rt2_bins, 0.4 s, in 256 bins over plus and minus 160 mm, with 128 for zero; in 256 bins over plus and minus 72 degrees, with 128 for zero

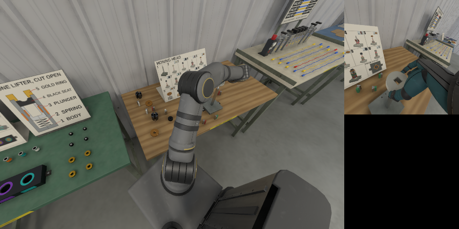R 220 -555 234, 47 4 -88, 7 -100 0, 34, tips 13 7 104, 13 69 105, 5 37 53. Base. Camera -9 104 731, 42 -43 -80, -72 -70 0

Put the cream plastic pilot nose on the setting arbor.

0 128 128 100 128 128 128 196 128 128 128 128 128 128 128 128 128 128 128 128
